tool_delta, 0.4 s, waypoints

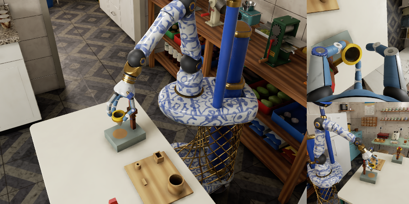R -161 828 979, -36 85 -38, -91 -25 32, 60, tips 0 -42 147, 26 16 144, -35 22 146. Base. Camera 995, 0 62 79, 100 0 0

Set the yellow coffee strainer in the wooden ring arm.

R500500500500500500521t500493500i515508502m492504500 B500500500
